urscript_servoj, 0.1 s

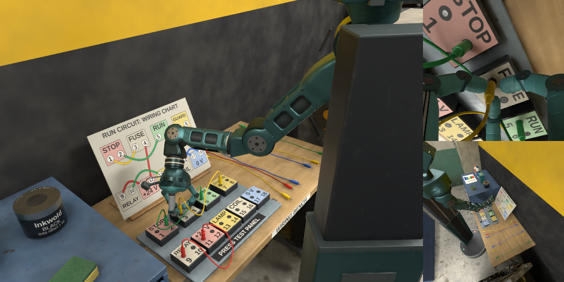R joints -70 32 57 42 -97 84, 157 453 55, -5 -3 -100, 98 -18 -5, 19, tips 0 -18 136, 15 9 136, -15 9 136. Torso joints 775. Base. Camera -655 310 757, 87 3 -48, 1 -100 -4
servoj([-1.2302, 0.5635, 1.0015, 0.7352, -1.7011, 1.4748])
rq_move(222)
set_thumb([0.000, -0.018, 0.136])
set_index([0.015, 0.009, 0.136])
set_middle([-0.015, 0.009, 0.136])
set_torso([0.775])
set_base([0.000, 0.000, 0.0000])

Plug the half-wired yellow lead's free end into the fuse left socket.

servoj([-1.2522, 0.4988, 1.1628, 0.7029, -1.7243, 1.5227])
rq_move(223)
set_thumb([0.000, -0.017, 0.136])
set_index([0.015, 0.009, 0.137])
set_middle([-0.015, 0.009, 0.137])
set_base([0.000, 0.000, -0.0004])
